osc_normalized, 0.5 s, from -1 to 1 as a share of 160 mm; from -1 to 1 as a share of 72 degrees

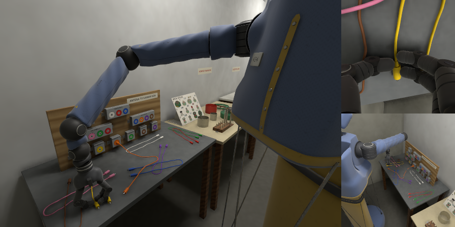R 751 -157 4, -11 2 -99, -88 -46 9, 5, tips 0 -18 158, 15 7 160, -15 14 160. Base. Camera 501 461 610, -13 -94 -31, -99 13 0

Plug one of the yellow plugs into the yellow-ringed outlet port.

[-0.003, -0.011, 0.180, 0.001, 0.001, -0.026, 1.00, 0.000, 0.031, -0.011, 0.000, 0.006, -0.013, 0.000, -0.028, -0.012, 0.000, 0.000, 0.000]
